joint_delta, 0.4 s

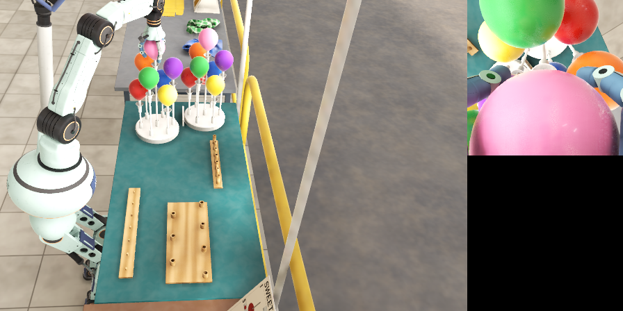R joints -46 23 67 -5 83 -59, 385 389 432, 0 2 -100, -27 96 2, 72, tips 0 -46 146, 37 21 146, -37 21 146. Torso joints 271. Base. Camera 161 -1459 1435, 25 72 -65, 96 -26 8

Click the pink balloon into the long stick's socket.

R500500500500500500495t500505500i498499500m502499500 B500500500
